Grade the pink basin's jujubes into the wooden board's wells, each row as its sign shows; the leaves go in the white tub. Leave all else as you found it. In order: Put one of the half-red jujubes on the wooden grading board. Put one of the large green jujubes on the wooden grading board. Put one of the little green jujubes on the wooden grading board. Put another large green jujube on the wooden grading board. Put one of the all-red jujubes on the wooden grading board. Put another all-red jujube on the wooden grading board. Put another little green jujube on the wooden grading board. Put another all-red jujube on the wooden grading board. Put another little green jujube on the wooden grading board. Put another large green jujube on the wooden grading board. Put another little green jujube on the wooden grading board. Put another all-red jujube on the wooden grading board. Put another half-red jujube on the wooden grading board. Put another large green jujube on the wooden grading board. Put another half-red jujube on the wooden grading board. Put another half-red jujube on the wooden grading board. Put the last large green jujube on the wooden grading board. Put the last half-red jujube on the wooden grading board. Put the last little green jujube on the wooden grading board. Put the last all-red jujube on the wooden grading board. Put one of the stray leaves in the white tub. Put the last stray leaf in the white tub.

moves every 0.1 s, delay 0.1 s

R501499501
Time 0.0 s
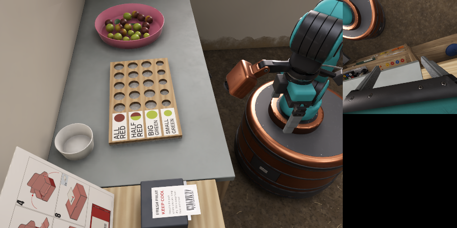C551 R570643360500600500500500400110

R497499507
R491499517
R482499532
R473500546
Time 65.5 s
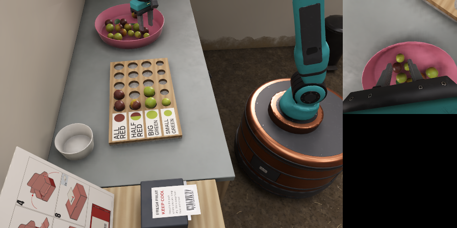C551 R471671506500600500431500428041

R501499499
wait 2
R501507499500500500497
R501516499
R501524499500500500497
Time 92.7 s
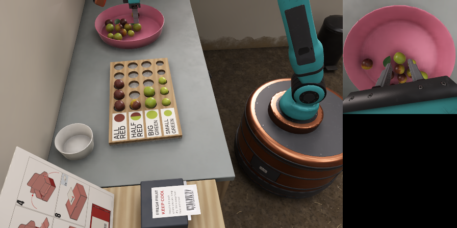C551 R459671521500600500517500401043

hold
hold
hold
R501498498
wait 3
R501499499
hold
R501500499500500500503
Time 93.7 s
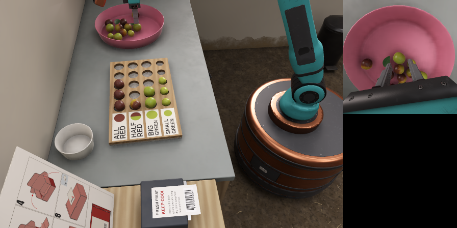C551 R459671521500600500517500401043

R502507500
R503515501
R503522501
R502524500
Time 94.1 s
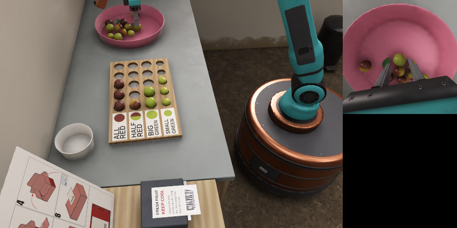C551 R460675521500600500517500401046

R501521499
R501515499
R501507499
hold
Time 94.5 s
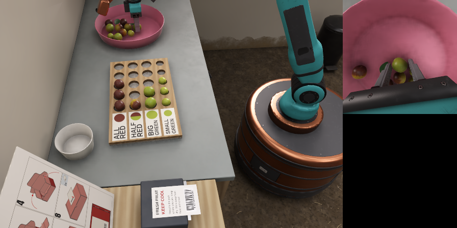C551 R460682521500600500517500401046

hold
hold
R501498499500500501497
hold
R501498499500500500497
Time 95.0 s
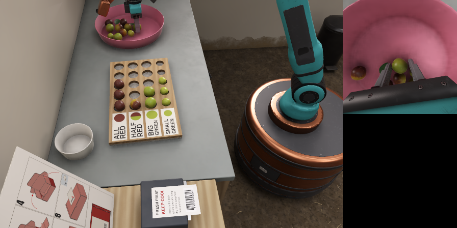C551 R460682521500600500517500401043

hold
R500499499500500500497
hold
R501499499500500500497
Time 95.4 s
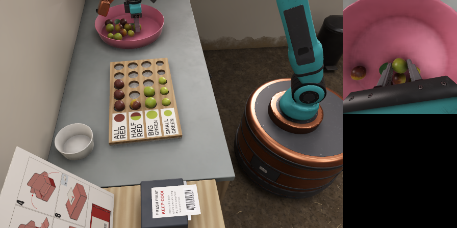C551 R460682521500600500517500401038

hold
R501498500500500500497
hold
hold
hold
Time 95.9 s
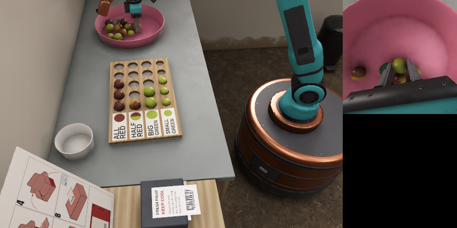C551 R460682521500600499517499401037

R501487499
R501475497500500500497
R503460486
R505454473
R509461455
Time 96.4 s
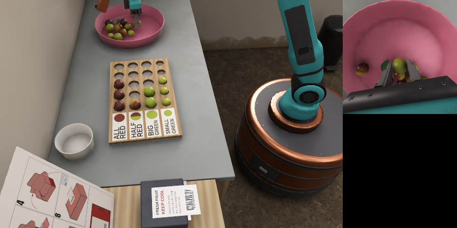C551 R460673519500600499517499401037

R512473441
R513487432
R513495429
R513498429
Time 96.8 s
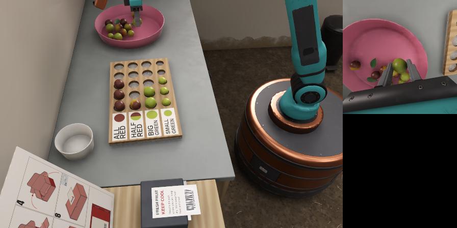C551 R464665500500600500517500401037

R514499428500499500500
R514498428
R514498429500500500500
R513498429
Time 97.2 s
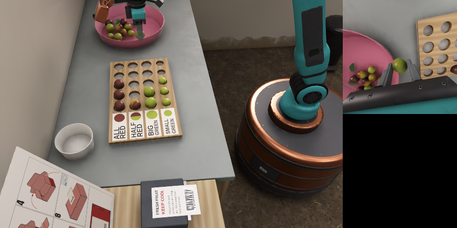C551 R468665475500600500518500402037

R514499429
R514500429
R514501430
R513508432
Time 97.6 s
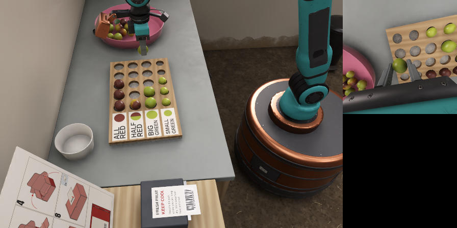C551 R473665451500600501517501401037

R512517437
R509528454
R506535473
R503533490
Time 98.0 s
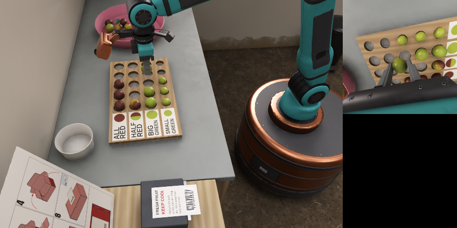C551 R477672431500600501517501401037

R501525497
R501513500500500501500
R501504501
hold
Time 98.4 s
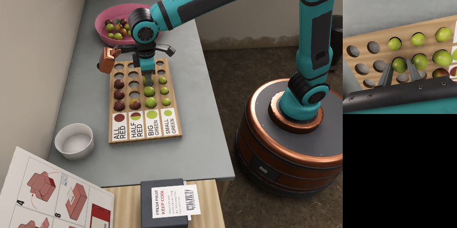C551 R477680429500600500517500402037

hold
hold
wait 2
R500499503
hold
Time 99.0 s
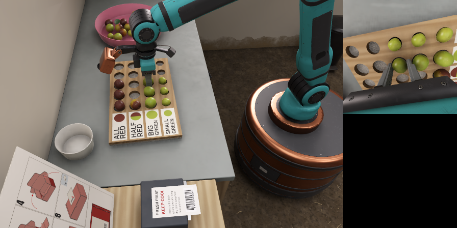C551 R477680430499600500517501402037

hold
hold
hold
R501498500500500500507
R501495500
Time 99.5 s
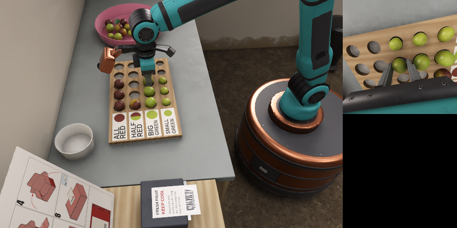C551 R477680430499600500517501402043

R501486501
R500475504
R496468518500501500500
R491467536500502500500
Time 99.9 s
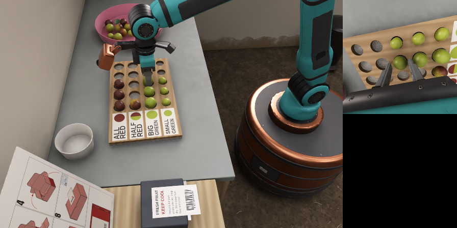C551 R476674431499600501517501401044

R486476553500505500500
R484485563500508500500
R483494568500512500500
R482497569500515500500
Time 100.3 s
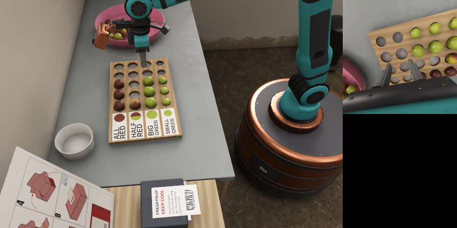C551 R471668451500600500509500400044

R482499570500517500500
R482498569500517500500
R482499569500517500500
R482499569501517500500
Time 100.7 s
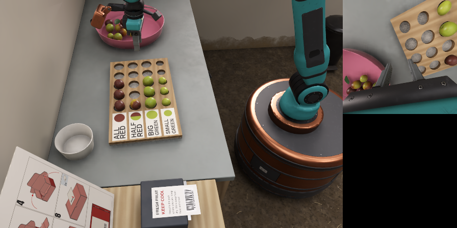C551 R464668474500600499489499401044

R482499569501516500500
R482499568501515500500
R482501566500512500500
R484503561500509500500
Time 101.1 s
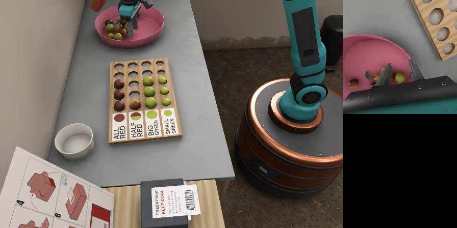C551 R457668498500600499471500404044

R488506547501506500500
R493507531501503500500
R496505515
hold
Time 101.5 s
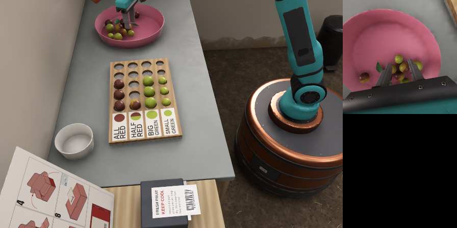C551 R454671511501600500466500406044

hold
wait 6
R501498498
hold
hold
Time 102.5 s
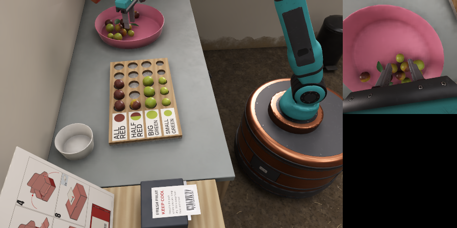C551 R453671511500600500466500406044

hold
R501499499
hold
R501500499500500500497
R502507499
R502516499500500500497
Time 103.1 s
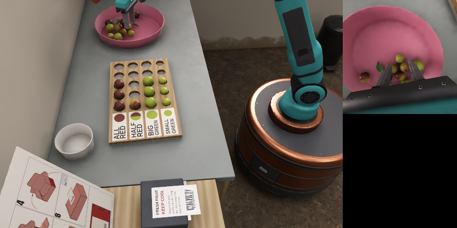C551 R453671511500600500466500406041

R501523500
R501525500
R501521500
R501516499
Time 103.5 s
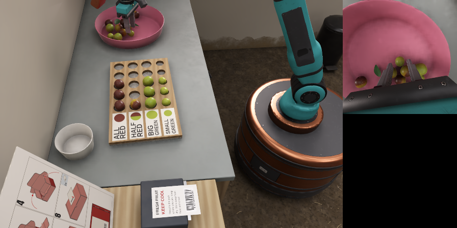C551 R454679511501600500466500406038

R501508499
hold
hold
hold
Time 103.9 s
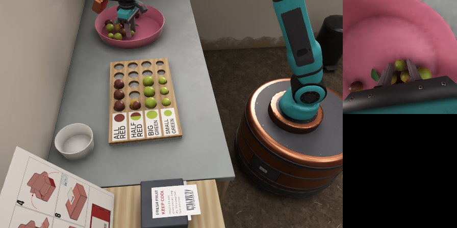C551 R454682511501600500466500406038

R501498499500500500497
hold
R501498499500500500497
R500499500
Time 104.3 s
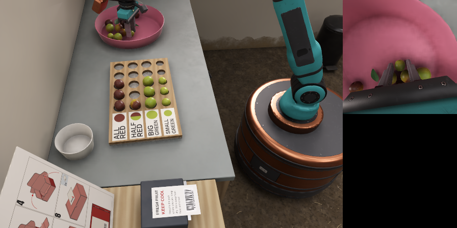C551 R454682511501600500466500406032

R500499500500500500497
hold
R501498499500500500497
hold
